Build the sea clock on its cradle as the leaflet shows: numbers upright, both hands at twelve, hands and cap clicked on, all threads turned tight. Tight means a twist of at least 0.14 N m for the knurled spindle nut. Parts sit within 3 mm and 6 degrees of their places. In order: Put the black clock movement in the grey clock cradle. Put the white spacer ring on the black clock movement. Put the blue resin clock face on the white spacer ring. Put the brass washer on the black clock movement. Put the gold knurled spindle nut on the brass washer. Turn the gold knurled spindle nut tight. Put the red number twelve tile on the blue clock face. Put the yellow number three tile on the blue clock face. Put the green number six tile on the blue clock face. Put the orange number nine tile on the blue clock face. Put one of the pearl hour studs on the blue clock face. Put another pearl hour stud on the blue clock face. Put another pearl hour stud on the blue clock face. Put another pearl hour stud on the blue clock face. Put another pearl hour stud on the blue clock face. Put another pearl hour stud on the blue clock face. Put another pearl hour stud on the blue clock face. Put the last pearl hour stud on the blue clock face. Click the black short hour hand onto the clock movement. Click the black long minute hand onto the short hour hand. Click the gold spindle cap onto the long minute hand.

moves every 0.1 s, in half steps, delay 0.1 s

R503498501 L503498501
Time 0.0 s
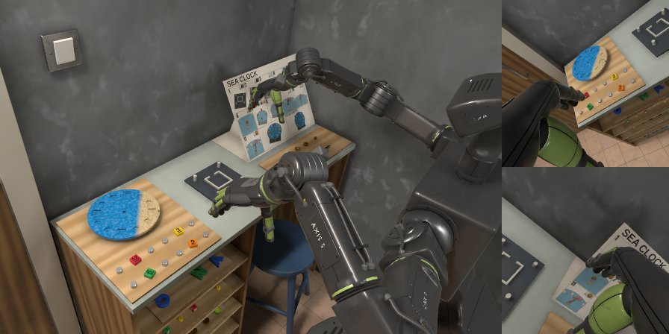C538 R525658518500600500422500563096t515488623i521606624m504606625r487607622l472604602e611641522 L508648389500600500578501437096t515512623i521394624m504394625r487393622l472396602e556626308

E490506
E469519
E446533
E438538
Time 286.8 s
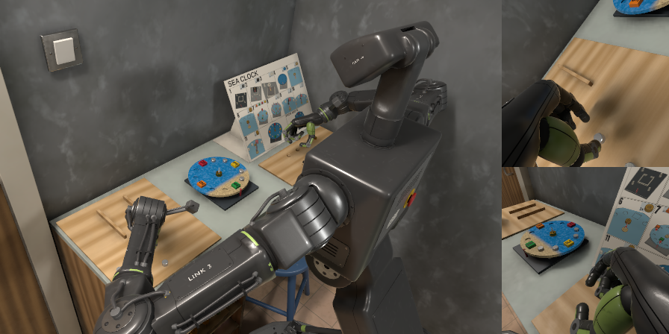C538 R555695529476577440404492527013t517527607i517567608m506543574r490540566l479539560e646632515 L450705424500600500538500407015t515474624i515432625m507457574r490460566l479461560e465648326

L500514497
hold
hold
hold
L498506499
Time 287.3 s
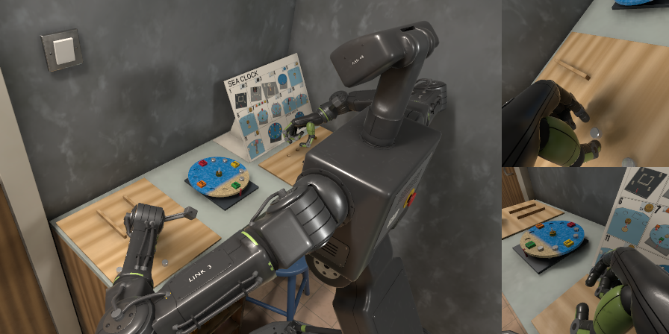C538 R555695529476577440404492527013t517527607i517567608m506543574r490540566l479539560e646632515 L449710423500600500538500407015t515474624i515432625m507457574r490460566l479461560e466648326

L497514500501498498500
L497516500
L498514499
hold
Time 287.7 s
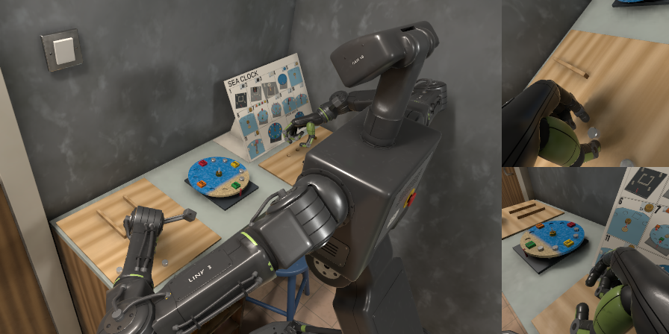C538 R555695529476577440404492527013t517527607i517567608m506543574r490540566l479539560e646632515 L448712424501600500538500408015t515474624i515432625m507457574r490460566l479461560e466650326

hold
hold
Lt500496500i500504500
hold
Lt500496500i500504500
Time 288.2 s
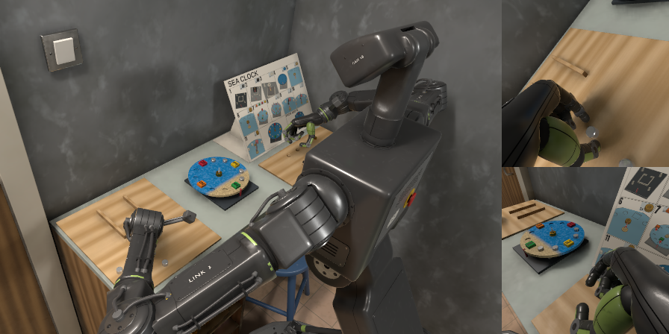C538 R555695529476577440404492527013t517527607i517567608m506543574r490540566l479539560e646632515 L448713424500600500538500408014t515474624i515433625m507457574r490460566l479461560e466650326

Lt500496500i500504500
Lt499496500i500504500
Lt499496500i500504500
Lt500496500i501504500
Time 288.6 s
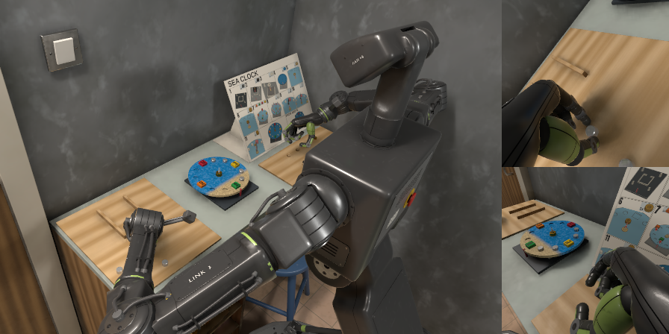C538 R555695529476577440404492527013t517527607i517567608m506543574r490540566l479539560e646632515 L448713424501600500538500408006t515468624i515438625m507457574r490460566l479461560e466650326

Lt500499500i500501500
Lt501495498i501505498m500500499r500500499l500500499
L501500498t501490496i501510496m500500497r500500497l501500497
Lt502488496i502512496
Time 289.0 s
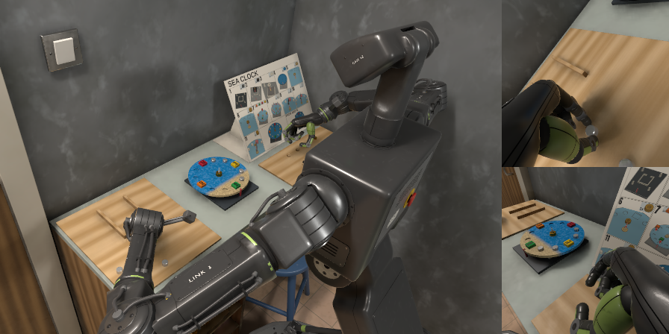C538 R555695529476577440404492527013t517527607i517567608m506543574r490540566l479539560e646632515 L448713424501600500538500408004t515467624i516439625m507457574r490460566l478461560e466650326

Lm500500497r500500497
L501486498m500500497r500500497l501500497
L501464498m500500497
L508448509m500500497r500500497e490480502
